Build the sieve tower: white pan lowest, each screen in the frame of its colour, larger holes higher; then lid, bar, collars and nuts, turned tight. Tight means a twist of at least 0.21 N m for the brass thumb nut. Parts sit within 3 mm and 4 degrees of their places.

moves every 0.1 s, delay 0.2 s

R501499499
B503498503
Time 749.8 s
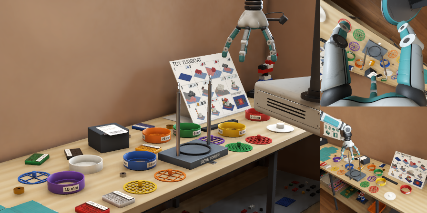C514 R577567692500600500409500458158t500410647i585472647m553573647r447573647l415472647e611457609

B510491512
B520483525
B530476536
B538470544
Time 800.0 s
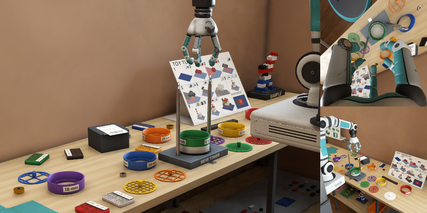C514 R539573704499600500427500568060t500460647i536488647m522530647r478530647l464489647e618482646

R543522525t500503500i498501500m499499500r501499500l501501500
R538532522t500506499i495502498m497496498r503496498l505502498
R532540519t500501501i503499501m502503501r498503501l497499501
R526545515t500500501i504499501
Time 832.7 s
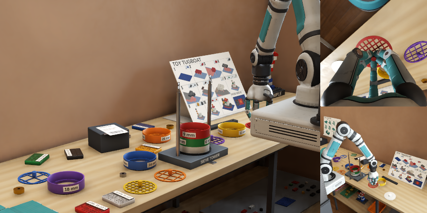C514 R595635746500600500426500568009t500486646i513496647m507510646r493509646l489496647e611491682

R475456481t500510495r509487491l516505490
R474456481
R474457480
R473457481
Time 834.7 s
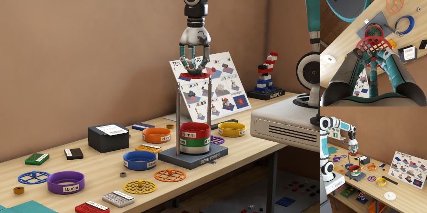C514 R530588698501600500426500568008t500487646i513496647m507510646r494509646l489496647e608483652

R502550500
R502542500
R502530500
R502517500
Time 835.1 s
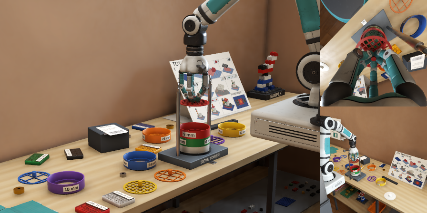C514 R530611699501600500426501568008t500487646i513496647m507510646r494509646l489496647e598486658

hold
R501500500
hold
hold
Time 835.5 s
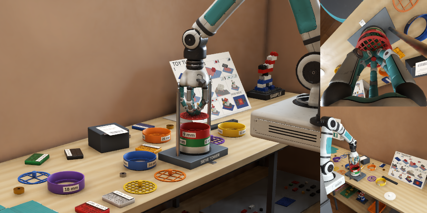C514 R530617699500600500426500568008t500487646i513496647m507510646r494509646l489496647e596487659

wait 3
R502499501
R503499501
hold
hold
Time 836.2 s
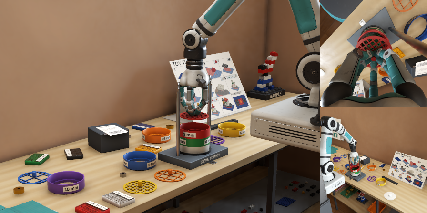C514 R530618699500600500426500568008t500487646i513496647m507510646r494509646l489496647e595487660

hold
R501508500
R501517500
R501521500
R502520500
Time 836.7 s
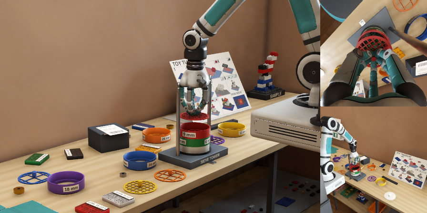C514 R530620699500600500426500568008t500487646i513496647m507510646r494509646l489496647e593488661

R502518500
R502516500
R501514500
R501513500
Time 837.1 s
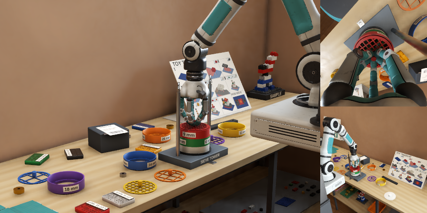C514 R530629699500600500426500568008t500487646i513496647m507510646r494509646l489496647e588491664

R501507500
Rt500510494i483503490m492491493r508487491
hold
hold
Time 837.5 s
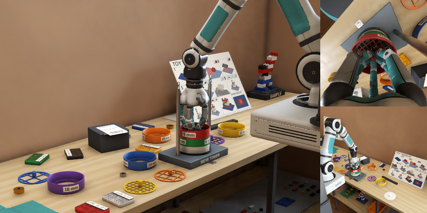C514 R530634699500600500426500568008t500487646i513496647m507510646r494509646l489496647e586492666

Rt500508496i487503493m494493495r506490493l512504493
R502498500t500503499i496501498m498498499r502496498l504501498
Rt500499500i501500500m500501500r500501500l499500500
R501498500
R501493500t500499499m500500499r500500499
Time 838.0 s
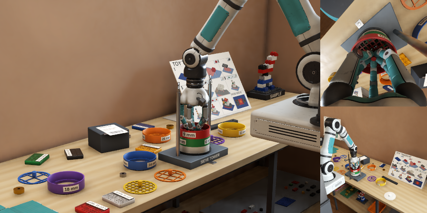C514 R530633699500600500426500568010t500486647i514496647m508511647r493510647l488496647e586492665

R501484500i500500499m501500499r499500499l499500499
R502472500t500497500i502499500m502502500r498502500l497499500
R501461500t500493500i507497499m505506500r495507500l491497499
R501452500t500490500i510496499m506508500r493509500l489496499
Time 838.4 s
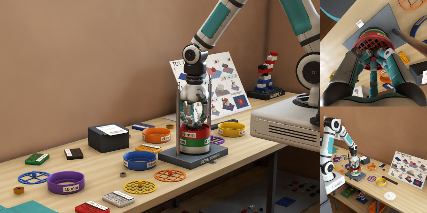C514 R530627699500600500426500568013t500484646i515495647m509512646r492511646l486496647e590490663

R501447500t500489500i511496500m507510500r493510500l488496500
R501445500t500489501i511497501m507510501r493510501l489496501
R501445500t500489501i511497501m507510501r493510501l489496501
R502446500t500489500i511497500m507510500r493510500l489496500
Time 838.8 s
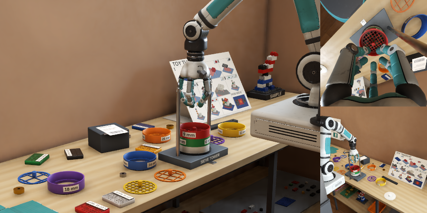C514 R530604699500600500426500568038t500472646i526491646m516522646r484521646l474491646e603485655

R502446502t500489500i511496500m507510500r493510500l489497500
R506448509t500488500i512496500m507510500r493510500l489497500
R512454517500499500500t500488500i512496500m507510500r493510500l489497500
R520471530t500489500i511496500m507510500r493510500l489496500
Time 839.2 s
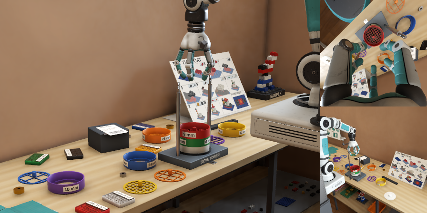C514 R531580700500600500426500568067t500457647i539487647m524533647r476533647l461487647e613483649

R526487542500499500500t500489500i511496500m507510500r493510500l488496500
R529498547500499499500t500489500i511496500m507510500r493510500l488496500
R530503547500498499500t500489500i512497500m507510500r493510500l488496500
R529510546t500489500i512497500m507510500r493510500l489496500
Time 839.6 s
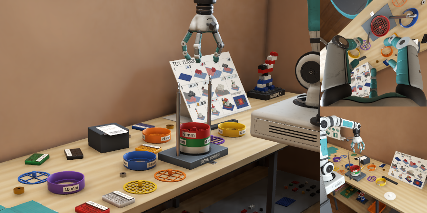C514 R541572717500600500425500566095t500443647i552483647m532545647r468545647l448483647e614483651

R529516544501499500500t500489500i511497500m507509500r493510500l489496500
R527523542501499500500t500489500i511496500m507509500r493509500l489496500
R526528540501498500500t500489500i510496500m507509500r493509500l489497500
R524532537t500494500
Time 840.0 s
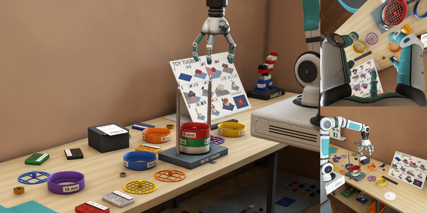C514 R553579736500600500424500565123t500429647i566479647m541556647r459556647l434478647e610484659

R523536534501499499500
R521539533501499499500
R520540532501498500500
R520540530
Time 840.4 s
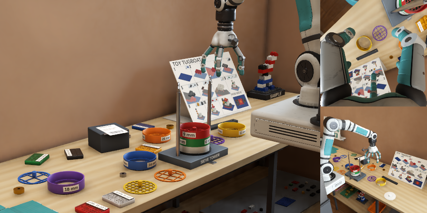C514 R563595752500600500422500563137t500424647i572476647m545562647r455562647l427477647e606488672

R520541528501499500500
R517544525501499500500
R513547520500499500500
R508548512500499500500
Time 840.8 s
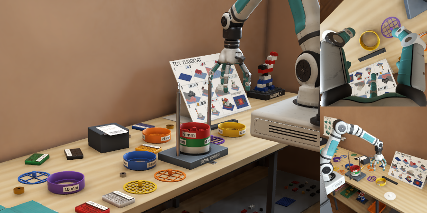C514 R571614766500600500421500561137t500423647i572476647m545562647r455562647l427477647e604495687

R505546506501499500500
R502536501
R501524499
R500511499
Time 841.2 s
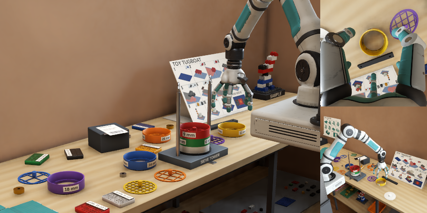C514 R574632769500600499420500560137t500423647i572476647m545562647r455562647l427477647e601502696

hold
R500499499
hold
hold
hold
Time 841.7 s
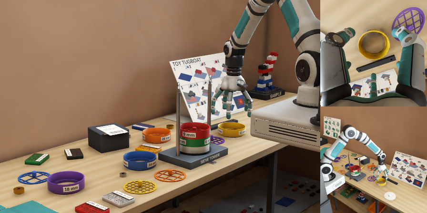C514 R573636769500600500420500560137t500423647i572476647m545562647r455562647l427477647e600504699

hold
R500499499
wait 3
R500508499t500504500i498501500m498498500r501499500l502500500
R500517499t500505500i497501500m497497500r502497500l504501500
R500523499
R501525500i497501500m498496500l504501500
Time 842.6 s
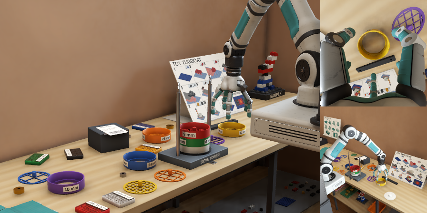C514 R573638769500600500420500560136t500424647i572476647m545562647r455562647l427477647e600505700

R501524500t500501500i497501500m498496500r502497500l504501500
R501520500t500501500i497501500m498496500l504501500
R500514499t500502500i496501500m497497500r502497500l504501500
R500509499t500503500i496501500m497497500r502497500l504501500
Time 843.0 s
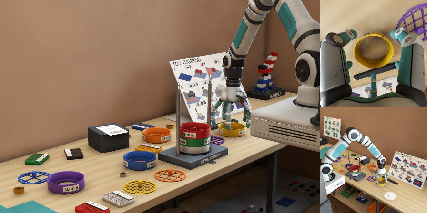C514 R573650769500600500420500560127t500429647i568478647m542557647r457559647l433478647e597512706

R500505499t500503500i496501500m497496500l504501500
Rt500503500i496502500r502497500l504502500
Rt500503500i496502500m497496500r502497500l504502500
Rt500503500i496502500m497496500r502497500l504502500
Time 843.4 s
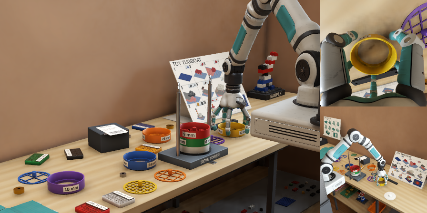C514 R573654769500600500420500560119t500432647i564479647m538553647r459556647l437479647e597514708

Rt500503500i496501500m497496500r502497500l504501500
Rt500503500i496501500m500500499r502497500l500500499
Rt500503500i500500499m500501500r502497500l499500500
Rt500504500i501500500r503497500
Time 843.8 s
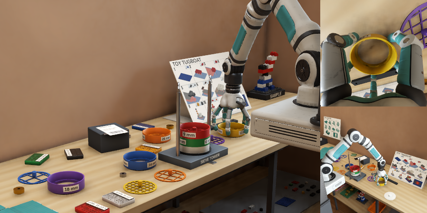C514 R573654769500600500420500560111t500436647i560481647m536550647r462552647l440480647e597514708

Rt500499500r503497500
Rt500501500i496501500m498496500r502498500l504501500
Rt500506500i489503500m494490500r505492500l511503500
R501495500t500512499i483505499m490486499r508487499l517505499
R501488499t500512499i483506498m490486498r509486498l517505498
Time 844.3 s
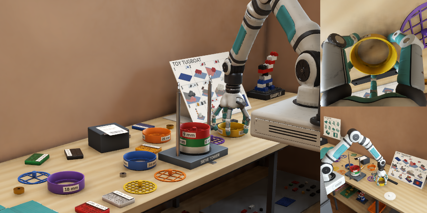C514 R573654769500600500420500560108t500437647i559481647m536550647r464550647l440481647e597514708

R501477499
R500467498
R498456496l516505499
R497449493500501500500
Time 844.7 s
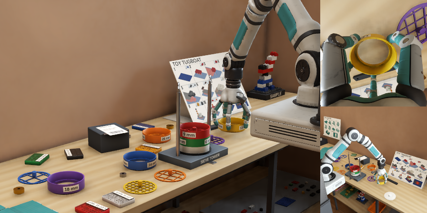C514 R573645769500600500420500560106t500438647i558481647m535549647r464549647l441481646e598508703

R495447490
R492448486499501500500
R489450482499501500500
R487452478500502500500
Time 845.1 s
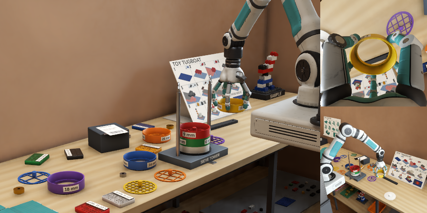C514 R571622765500600500421500561106t500438647i558481647m535549646r464549647l441481647e602497690

R485455474
R484458471499501500500
R482460470499501500500
R481461468
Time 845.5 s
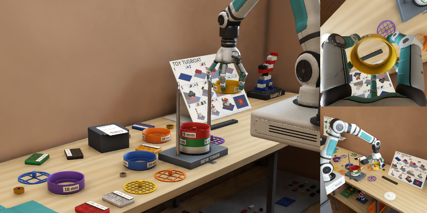C514 R564602754500600501422500563106t500438647i558481647m535549646r464549647l441481647e605489675

R480462467500501500500i484504499
R480463466500502500500
R479465465
R479467463499501501500
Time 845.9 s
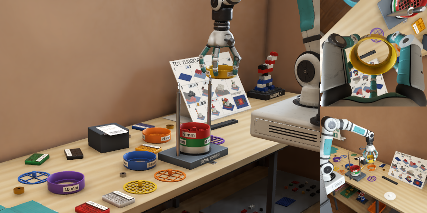C514 R556587741500600501423500564106t500438647i558481647m535549646r464549647l441481647e608485664

R477471461499501501500
R476476460499501500500
R475483458499501500500
R473491456499501500500
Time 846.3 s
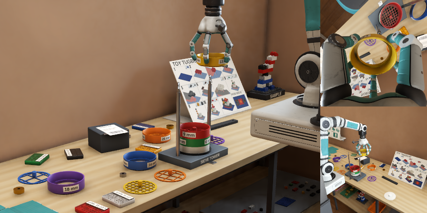C514 R546573724500600501425499566106t500438647i558481647m535549646r464549647l441481647e613483653

R474501456499501500500
R476512460500501501500
R483528472500501501500
R491544485
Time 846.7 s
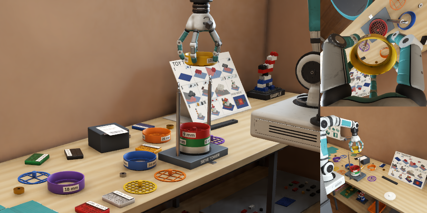C514 R532573702500600501426500567106t500438647i558481647m535549646r464549647l441481647e615483648

R497552495
R500553500
R502551501m492487499r508487499
R502546500
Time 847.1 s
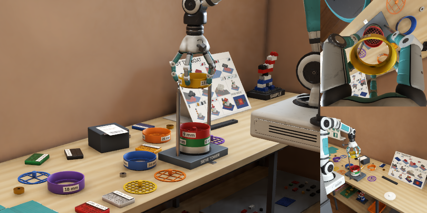C514 R530594698501600500426500567106t500438647i558481647m535549646r464549647l441481647e607484652

R502535500
R502523500
R502511500
hold
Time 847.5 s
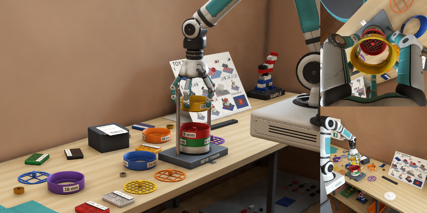C514 R530610698500600500426500567106t500438647i558481647m535549647r464549647l441481647e600485656

hold
hold
hold
hold
hold
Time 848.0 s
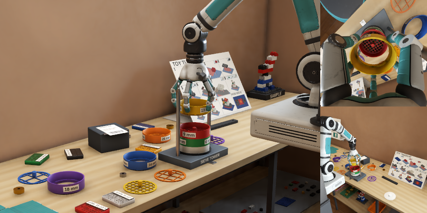C514 R530612698500600500426500567106t500438647i558481647m535549647r464549647l441481647e599486657

hold
R502499501
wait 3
R501507500
R501515501
R501522501
